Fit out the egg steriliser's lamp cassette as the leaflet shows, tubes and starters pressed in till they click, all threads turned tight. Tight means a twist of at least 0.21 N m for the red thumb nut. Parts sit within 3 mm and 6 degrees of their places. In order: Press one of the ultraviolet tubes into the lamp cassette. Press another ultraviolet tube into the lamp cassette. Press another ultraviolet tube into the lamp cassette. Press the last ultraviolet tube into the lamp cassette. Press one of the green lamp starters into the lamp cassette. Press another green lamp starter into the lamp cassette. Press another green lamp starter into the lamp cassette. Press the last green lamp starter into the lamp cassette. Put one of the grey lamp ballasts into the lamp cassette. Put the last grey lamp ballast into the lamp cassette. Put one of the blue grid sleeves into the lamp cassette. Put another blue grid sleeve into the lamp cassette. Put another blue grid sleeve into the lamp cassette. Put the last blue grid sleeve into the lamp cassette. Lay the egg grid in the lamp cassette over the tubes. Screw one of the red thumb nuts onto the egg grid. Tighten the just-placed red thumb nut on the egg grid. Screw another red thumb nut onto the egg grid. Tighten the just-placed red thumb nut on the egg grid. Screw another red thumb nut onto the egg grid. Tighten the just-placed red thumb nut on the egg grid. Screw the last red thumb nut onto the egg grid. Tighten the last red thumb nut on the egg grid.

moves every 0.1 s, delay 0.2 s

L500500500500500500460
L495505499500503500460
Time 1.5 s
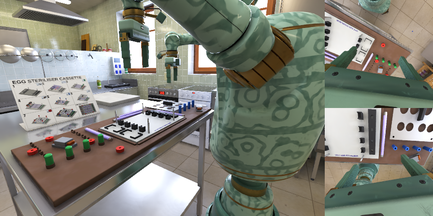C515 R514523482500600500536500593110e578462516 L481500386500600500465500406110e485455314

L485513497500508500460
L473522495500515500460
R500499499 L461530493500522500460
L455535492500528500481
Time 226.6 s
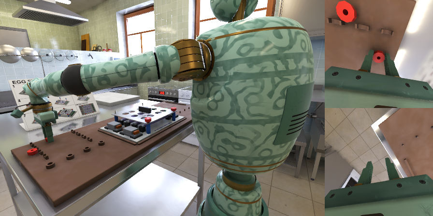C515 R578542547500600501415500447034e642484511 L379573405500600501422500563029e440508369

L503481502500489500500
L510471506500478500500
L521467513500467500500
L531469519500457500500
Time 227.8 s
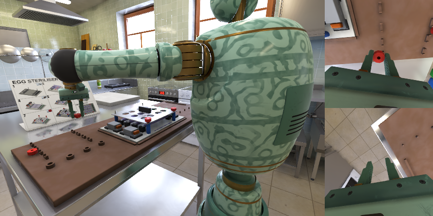C515 R578542547500600501415500447034e642484512 L405553424499600501424500435028e440498361

L541495526501447500500
L543496527501448500500
L544497528501449499500
L540498526500456499500
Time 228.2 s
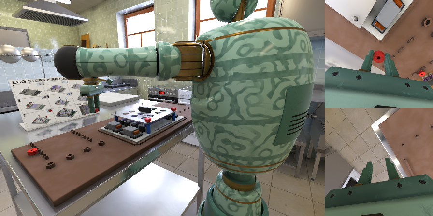C515 R578542547500600501415500447034e642484512 L421551436499600500489500401028e440496366

L532498521500467500500
L521499513500480500500
L509499505501491499500
hold
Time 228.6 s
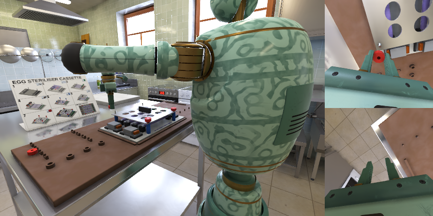C515 R578542547500600501415500447034e642484512 L437550447499600500549500413028e440493375

hold
hold
L501505499
L501510498
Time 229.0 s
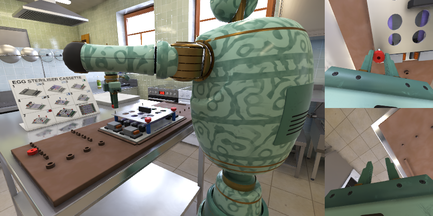C515 R578542547500600501415500447034e642484512 L439550448500600501556500417028e440492376

L501511498
L500510499
L500509500
L500508500
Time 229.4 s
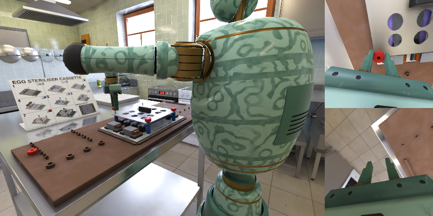C515 R578542547500600501415500447034e642484511 L439553448500600501555500417028e440494376

L500505500
L500502499500500501500
hold
hold
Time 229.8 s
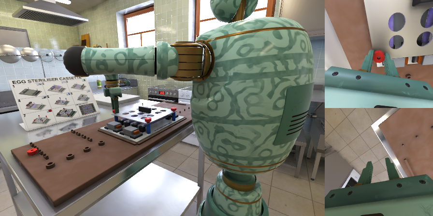C515 R578542547500600501415500447034e642484511 L439556448500600500555500417028e440495376

L500501499500525501500
L500501499500549501500
L500501499500561500500e500504499
L500501499500563500500
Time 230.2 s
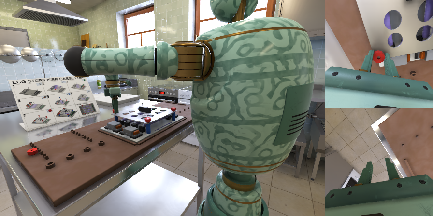C515 R578542547500600501415500447034e642484511 L439556448500600500536500407028e440495376

L500501498500563500500
L500501498500563500500
L500501498500563500500
L500501498500563500500
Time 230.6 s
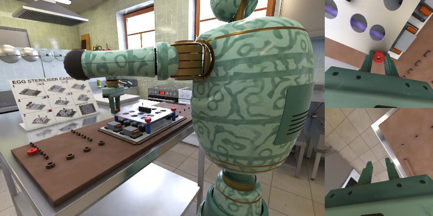C515 R578542547500600501415500447034e642484511 L439556448500600500450500413028e440497376

L500501498500563500500
L499501499500563500500
L499501499500563500500
L499501499500563500500
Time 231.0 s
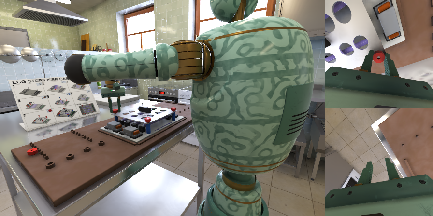C515 R578542547500600501415500447034e642484511 L439556448500600500400500495028e440502375

L499501499500563500500
L499501499500563500500
L499501499500563500500
L499501499500563501500
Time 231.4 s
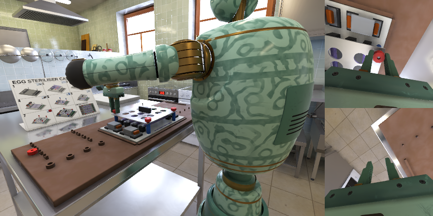C515 R578542547500600501415500447034e642484511 L438556448500600501434499575028e440505375

L499501499500563501500
L499501499499563501500
L499501499500563501500
L499501499500563500500
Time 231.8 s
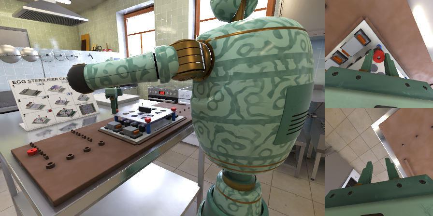C515 R578542547500600501415500447034e642484511 L438556448500600500507500600028e440508376

L500501499500562500500
L500501500500562501500
L500501500500563501500
L500501499500563500500
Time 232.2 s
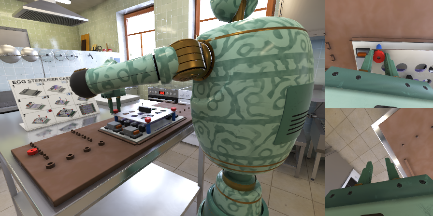C515 R578542547500600501415500447034e642484511 L438556448500600500582500558028e441512376

L500501499500563500500
L500501499500559501500
L500501499500538501500
hold
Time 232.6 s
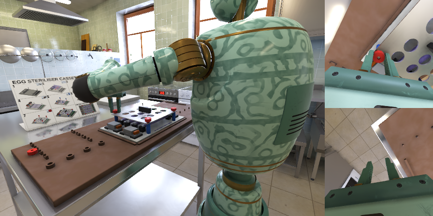C515 R578542547500600501415500447034e642484511 L439556448500600500596500473028e442516377

L499501499500503500500
hold
hold
L500500500
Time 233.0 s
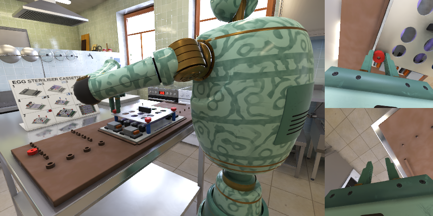C515 R578542547500600501415500447034e642484511 L439556448500600500587500451028e443517378

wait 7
L500500500500496500510
L500500500500476500509
L499501499500455500500
L499500499500444500500
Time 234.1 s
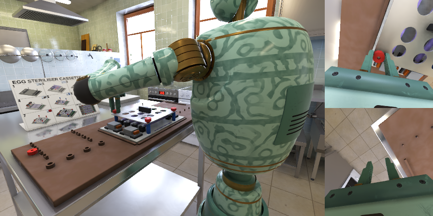C515 R578542547500600501415500447034e642484511 L439556448500600500588500453036e442517378

L500500499500442500500
L500499499500442500500
L500499499500442500500
L500499499500441500500
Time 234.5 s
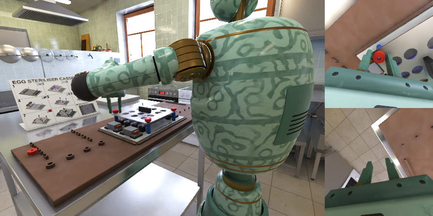C515 R578542547500600501415500447034e642484511 L438557448500600500597500523037e442514377

L501499499500441500500
L501499499500442500500
L500499499500442500500
L500500500500442500500
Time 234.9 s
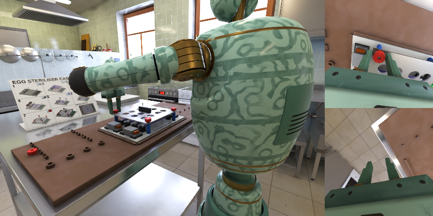C515 R578542547500600501415500447034e642484511 L439557448500600500548500588037e441510376

L500500500500442500500
L501499500500442500500
L501499499500441500500
L501499499500441500500
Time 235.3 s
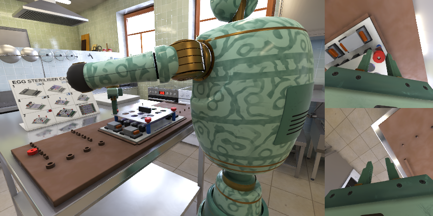C515 R578542547500600501415500447034e642484511 L439557448500600500468500595037e440506376

L500499500500442500500
L500499500500442500500
L500500500500442500500
L500499499500441500500
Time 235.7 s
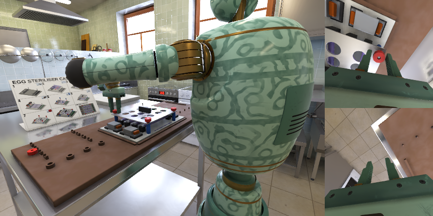C515 R578542547500600501415500447034e642484511 L439556448499600500408499539037e440503376

L500499499501442500500
L500499499501442500500
L500500500500442500500
L501500500500442499500
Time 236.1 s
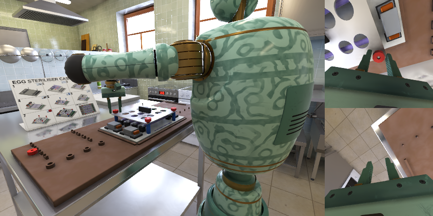C515 R578542547500600501415500447034e642484511 L439556448499600500410499457037e440500376

L501499500500445500500
L500499499500465500500
L500499499500486500500
hold
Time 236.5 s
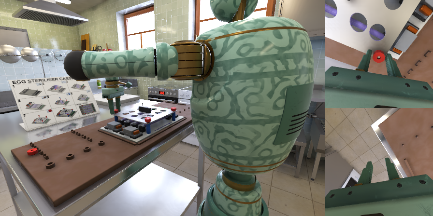C515 R578542547500600501415500447034e642484511 L439556448500600500469500405037e440498376

hold
L501499500500524500483
L501499499500548500500
L500500499500560500500
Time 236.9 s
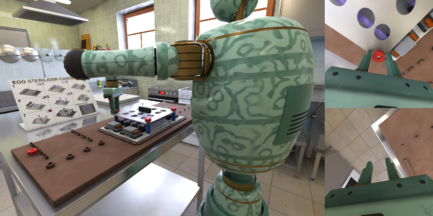C515 R578542547500600501415500447034e642484511 L439556448500600500481500402037e440497376

L500499499500560500500
L500499499500560500500
L500500499500560500500
L500500499500560500500
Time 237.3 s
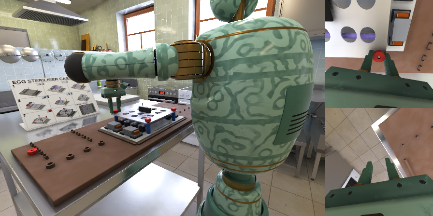C515 R578542547500600501415500447034e642484511 L439556448499600500419500441029e440500376

L500500499500560500500
L500500499500560500500
L500500499500560500500
L500500499500560500500
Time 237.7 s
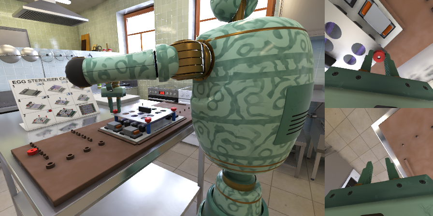C515 R578542547500600501415500447034e642484511 L439556448499600500403499523029e440503376

L500500499500560500500
L500500499500560500500
L500500499500560500500e501505500
L500500499500560500500
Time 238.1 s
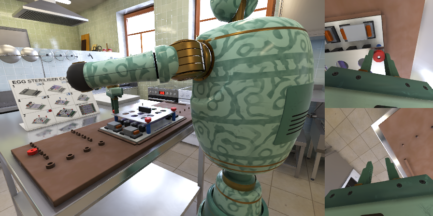C515 R578542547500600501415500447034e642484511 L439556448500600501454499589029e440507376

L500500499500560500500
L500500499500560500500
L500500499500560501500
L500500499500560501500
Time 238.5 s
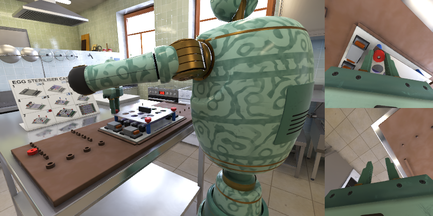C515 R578542547500600501415500447034e642484511 L439556448500600500537500593029e441509376

L500500499500560500500
L500500499500560500500
L500500499500559500500
L500500499500559500500
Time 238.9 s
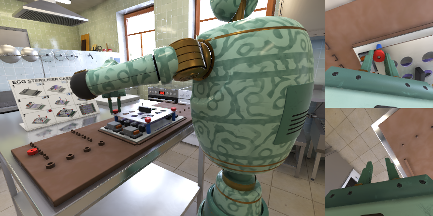C515 R578542547500600501415500447034e642484511 L439556448500600500595500532029e442513377

L500500499500556500500
L500500499500537500500
hold
hold
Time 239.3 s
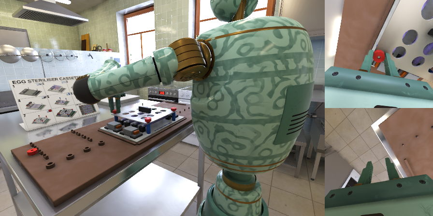C515 R578542547500600501415500447034e642484511 L439556448500600500587500452029e443517377

hold
L500500499500476500510
L500500499500453500508
L500499499500442500500
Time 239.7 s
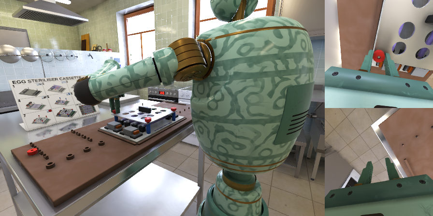C515 R578542547500600501415500447034e642484511 L439556448500600500580500441029e443518378

L501499500500440500500
L501499500500440500500
L500499499500440500500
L500499499500441500500
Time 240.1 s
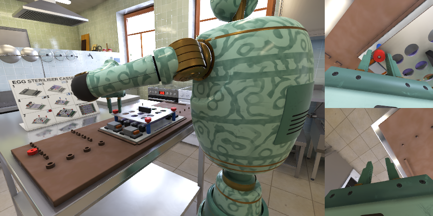C515 R578542547500600501415500447034e642484511 L439557448500600500599500511037e442514377

L500499500500440500500
L500500500500441500500
L500500499500440500500
L501499499500440500500
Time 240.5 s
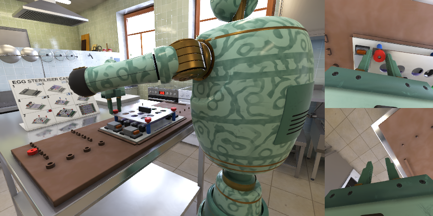C515 R578542547500600501415500447034e642484511 L439556448500600500557500582037e441510376

L500499500500441500500
L500499500500441500500
L500500500500441500500
L501499499500441500500
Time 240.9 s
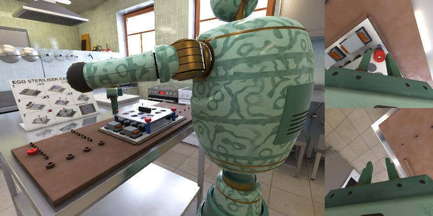C515 R578542547500600501415500447034e642484511 L439556448500600501474499597037e440506376

L501499499500440500500
L501499500500440499500
L500500500500440499500
L500500500500441500500
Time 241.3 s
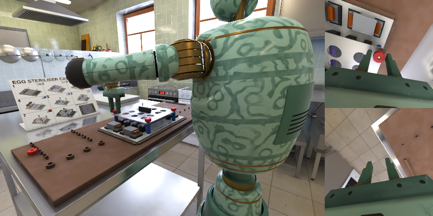C515 R578542547500600501415500447034e642484511 L439556447499600500410499544037e440503375

L500499499500440500500
L500499499500440500500
L500499499500444500500
L500500500500464500500
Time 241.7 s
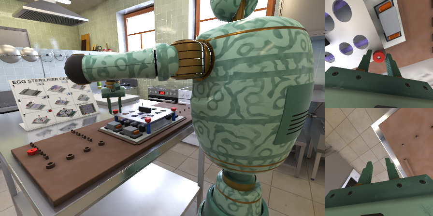C515 R578542547500600501415500447034e642484511 L439556448500600500408500461037e440500376

hold
hold
hold
L501499499500523500483
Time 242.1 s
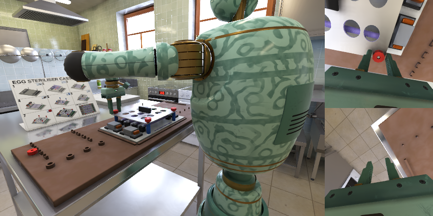C515 R578542547500600501415500447034e642484511 L439557448500600500441500419037e440499376

L501499499500547500500
L500499499500558500500
L500499499500559500500
L500499499500559500500
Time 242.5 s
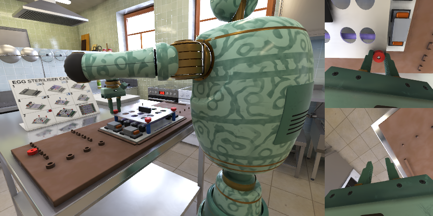C515 R578542547500600500415500447034e642484511 L439557448500600500418500442029e440500376

L500499499500558500500
L500499499500558500500
L500499499500559500500
L500499499500559500500
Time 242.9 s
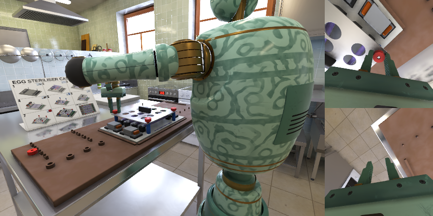C515 R578542547500600501415500447034e642484511 L439557448500600500402500522029e440503376

L501499499500559500500
L501499499500559500500
L501499499500559500500
L501499499500558500500
